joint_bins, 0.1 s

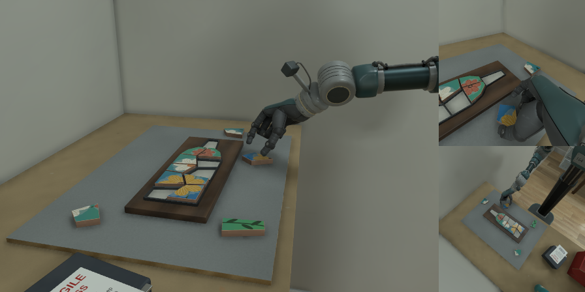R joints -29 24 3 114 -7 -42 87, 397 -288 50, 44 32 -84, 59 -81 0, 40, tips 15 9 124, 15 84 126, 6 44 74, -10 40 66, -21 39 60. Torso joints 801. Base. Camera 276 502 354, 24 -90 -36, -97 -26 0

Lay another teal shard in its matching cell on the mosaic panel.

129 128 125 123 125 132 132 94 128 132 128 128 125 128 128 128 128 128 128 128 128 128 128 128 128 128 128
